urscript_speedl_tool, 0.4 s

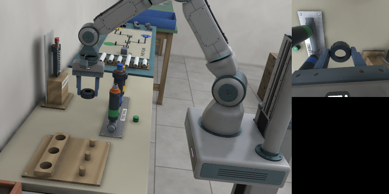R -160 524 1058, 1 100 -1, -100 1 -5, 53. Camera 1469, 5 44 90, 99 -12 0

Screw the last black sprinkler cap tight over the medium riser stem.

speedl(in_tool([0.019, -0.033, -0.119, 0.00, -0.01, -0.72]), a=5)
rq_move(146)
